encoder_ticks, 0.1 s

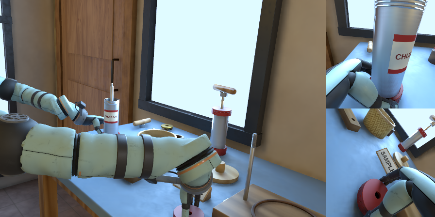R joints 35 85 -24 48 146 -81 -44, 488 -636 19, 0 0 -100, 87 50 0, 79, tips 13 -7 104, 17 83 106, 3 86 105. L joints 81 24 -71 83 35 -62 150, 626 -115 19, 26 -72 -64, -94 -34 0, 61, tips 13 -4 104, 18 -77 106, 4 -78 105. Torso joints 181. Base. Camera 58 -967 387, 68 69 -24, 72 -69 7
2443,3017,1777,2598,3710,1126,1543,79,13,-7,104,17,83,106,3,86,105,2964,2319,1236,2993,2442,1340,3750,61,13,-4,104,18,-77,106,4,-78,105,181,0,0,2048

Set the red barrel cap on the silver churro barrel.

2444,3017,1777,2598,3710,1126,1543,72,13,0,104,18,83,105,4,82,105,2964,2319,1236,2993,2442,1340,3751,46,15,-30,101,17,-59,105,4,-69,104,181,0,0,2048
